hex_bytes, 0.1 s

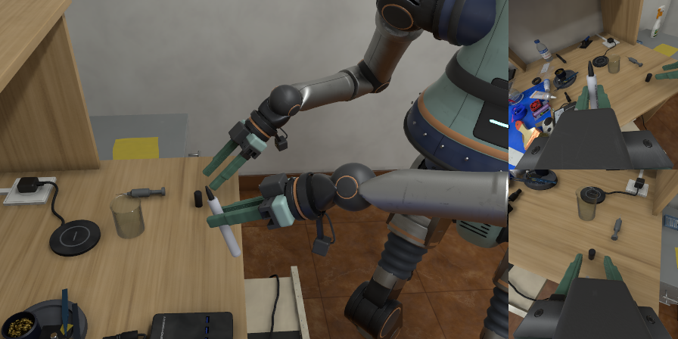R -92 629 814, -68 68 -25, -35 -1 94, 42. L -57 515 564, -86 46 24, 33 13 93, 14. Camera 697, 0 60 80, 100 0 0

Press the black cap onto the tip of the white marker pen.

7E87F789380F8047F57B2800801800800800800FE7
